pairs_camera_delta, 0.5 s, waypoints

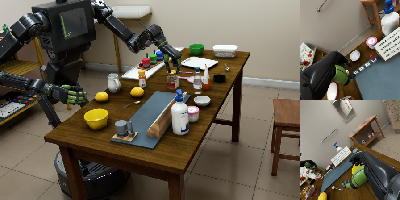R -324 -40 1484, 90 -2 43, 41 39 -83, 66, tips 15 6 124, 21 87 125, 4 87 125, -12 87 122, -27 88 110. L 120 -149 1589, 9 88 46, -89 -14 44, 14, tips 15 -26 124, 15 -67 125, 6 -44 74, -10 -40 66, -21 -39 60. Base. Camera 1514, -9 -89 -45

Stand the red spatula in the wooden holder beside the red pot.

R: position x=+0 y=+0 z=+0 grip=+1 thumb thumb_x=+0 thumb_y=+1 thumb_z=+0 middle middle_x=+0 middle_y=+1 middle_z=+0 ring ring_x=+0 ring_y=+0 ring_z=+0 little little_x=+0 little_y=+1 little_z=+0 | L: position x=+4 y=+82 z=-68 rotation rx=-0.8 ry=-2.2 rz=-0.7 grip=+1 thumb thumb_x=+0 thumb_y=+1 thumb_z=+0 index index_x=+1 index_y=+0 index_z=+0 middle middle_x=+0 middle_y=+0 middle_z=+0 ring ring_x=+0 ring_y=+0 ring_z=-1 little little_x=+0 little_y=+0 little_z=+0 | base forward=+0 left=+0 turn_left=+0.0
